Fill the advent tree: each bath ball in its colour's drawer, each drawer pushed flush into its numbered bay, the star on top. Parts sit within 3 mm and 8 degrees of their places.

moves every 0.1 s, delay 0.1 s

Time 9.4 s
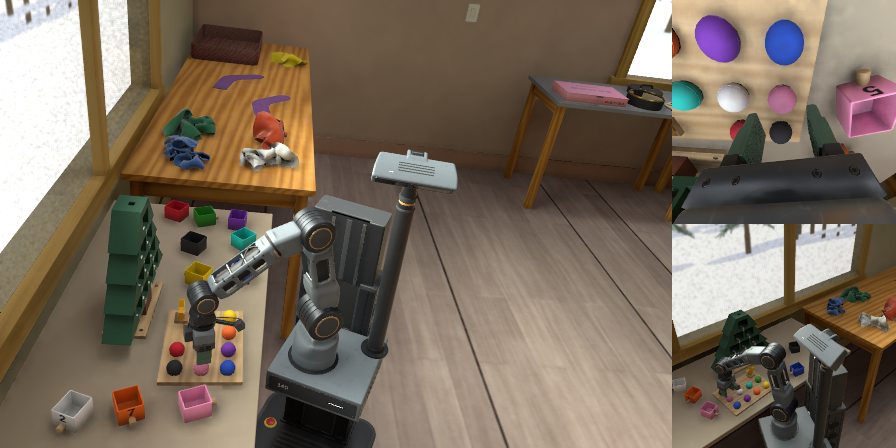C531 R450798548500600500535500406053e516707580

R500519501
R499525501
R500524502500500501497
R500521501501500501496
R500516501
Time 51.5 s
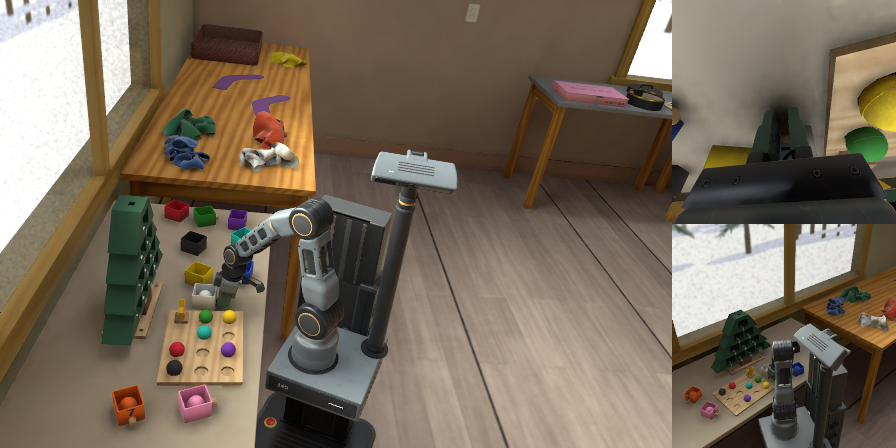C531 R452813627479598499506500400015e515708594

R493452494500499501500
R487450489500498502500
R481452483500498503500
R476455479499497504500
R473457477499497505500
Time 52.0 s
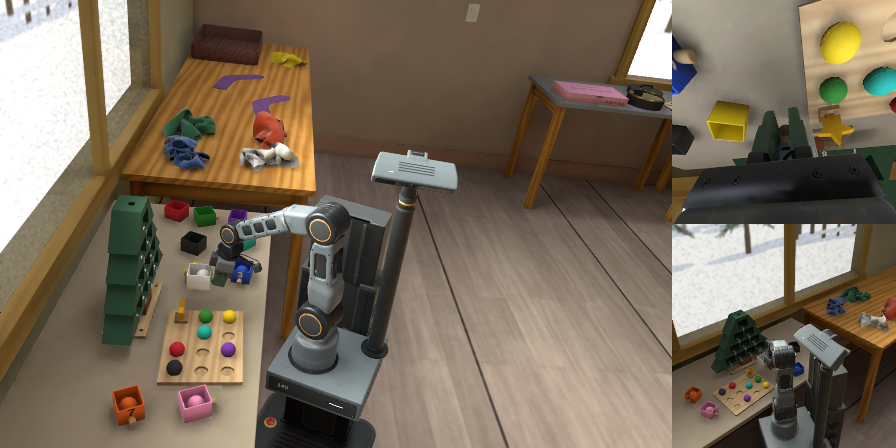C531 R448790622477597499508501400015e527706587

R471459476499497505500
R470460475499497505500
R469461476499497505500
R469464478499497505500
R473473484500497504500
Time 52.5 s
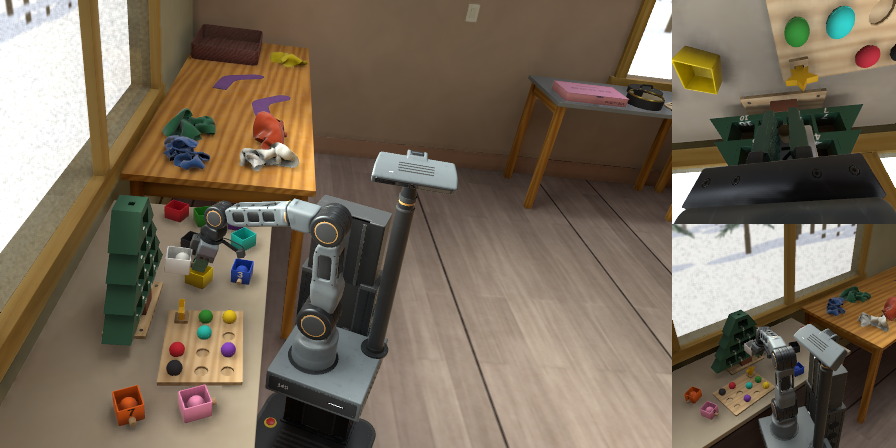C531 R434768609469595496514500401015e528706586

R479484490
R488493496
R494497499499500501500
R498499500
hold
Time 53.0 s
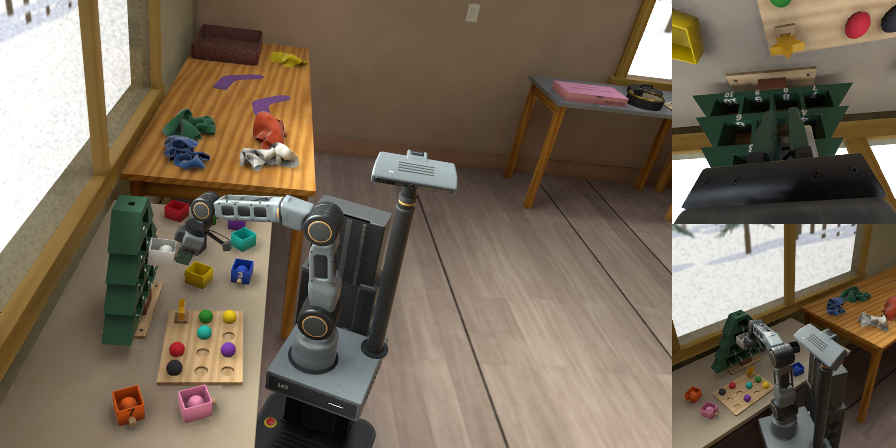C531 R424760604466594495516500401015e523706587

hold
R500500500
hold
hold
R497499501501499501500
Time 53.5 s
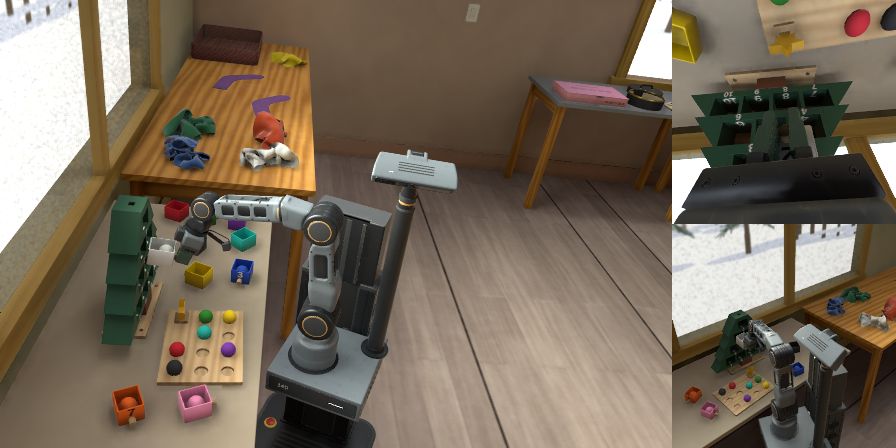C531 R424760604466594494516500401015e523706587

R495498501
R494498501500499501500
R494500500
R494502502
R495503503
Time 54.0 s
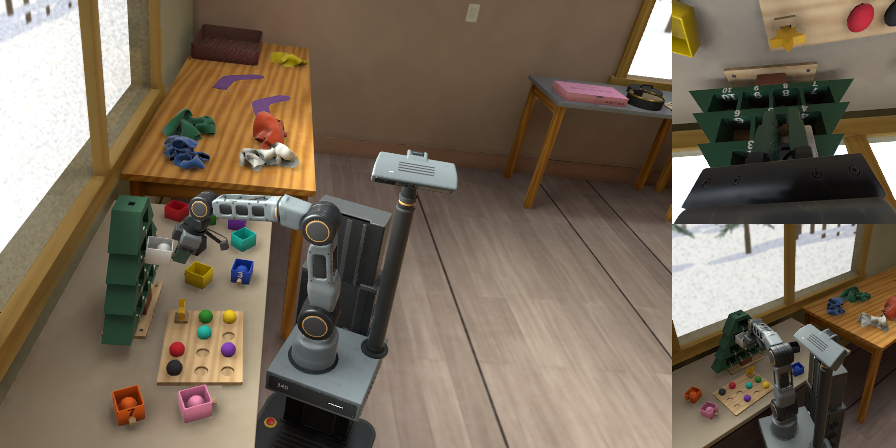C531 R422760604465593494517501402015e521706588

R495502502
R495500500
R494498498501502498500
R494496497501503496500
R495497497500503497500
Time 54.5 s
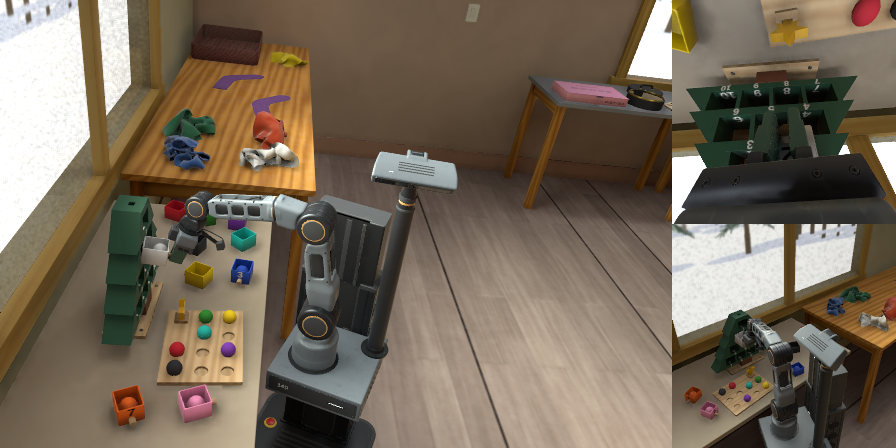C531 R419760605466594495517501401015e518707588

R498498499
hold
hold
R491497496500505497500
R482495492501509495511
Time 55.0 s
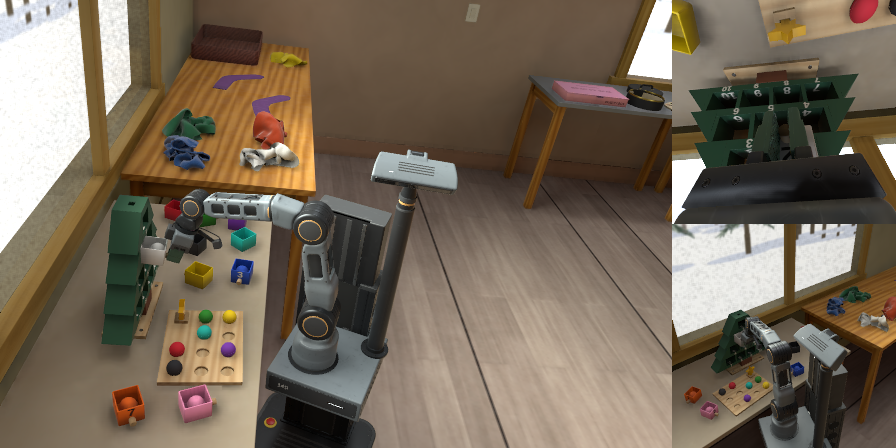C531 R418759604468595496514500401014e516707588

R475494493500507501500
R475494497499503509500
R476493499499501514500
R476495499500500514500
R482497499500500510500
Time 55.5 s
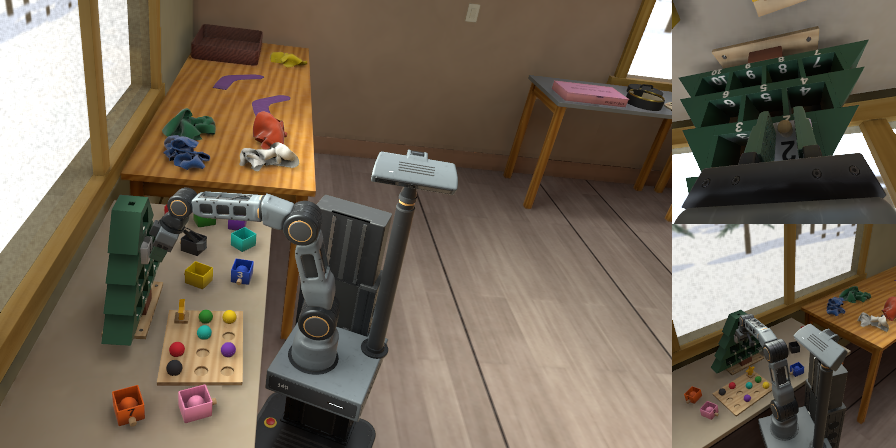C531 R406756601459591498505500400025e509708589

R490499500500500505500
R494500500
R496500500
R496499500
hold
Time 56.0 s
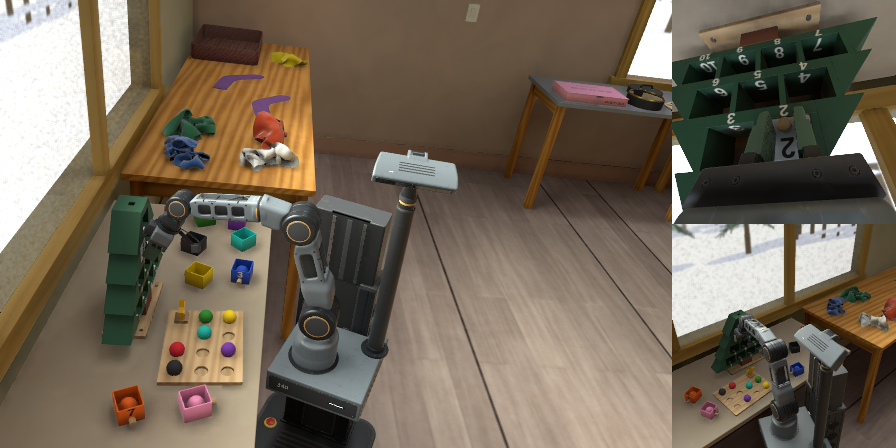C531 R402756601454589498505500400025e508709589

hold
hold
R503495500500504500500
R509489501500509499500
R519485503500514498500
R525484507500517497500
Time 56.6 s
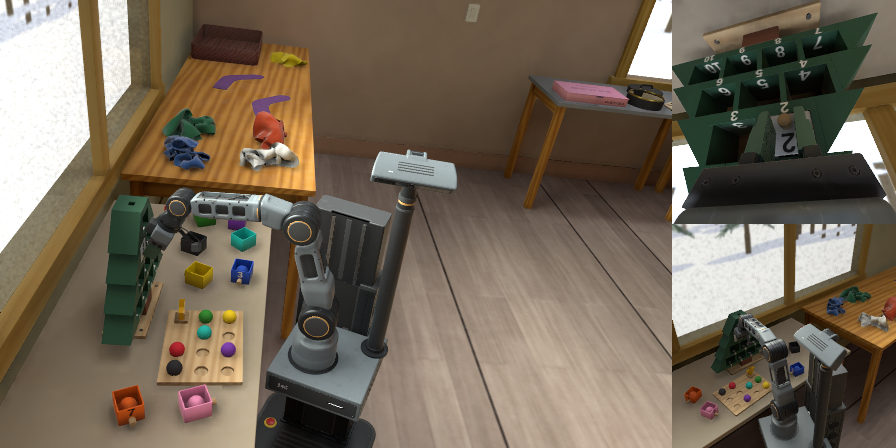C531 R403753601454589501499500400025e510708588

R527491512499519497500
R528500516499520497500
R528508520499520497500
R527513522499519497500
R526516523499519497500
